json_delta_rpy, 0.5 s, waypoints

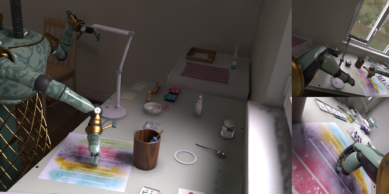R 529 -219 747, 0 0 -100, 34 -94 0, 0, tips 15 34 89, 16 47 90, 6 36 60. L 241 272 1082, 36 -85 -38, -93 -36 -7, 81, tips 13 10 103, 18 -89 104, 3 -89 105. Camera 927 -1051 1478, -24 87 -43, 95 30 8

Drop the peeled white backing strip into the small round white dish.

{"right": {"position": {"x": 5.4, "y": 4.2, "z": 15.2}, "grip": 0.01, "thumb": {"thumb_x": 0.4, "thumb_y": 5.9, "thumb_z": -1.7}, "index": {"index_x": 0.4, "index_y": -6.1, "index_z": -1.6}, "middle": {"middle_x": 0.0, "middle_y": 0.1, "middle_z": -5.7}}, "left": {"position": {"x": -0.6, "y": 1.1, "z": -0.3}, "rotation": {"roll": -0.1, "pitch": 0.0, "yaw": 0.1}}}
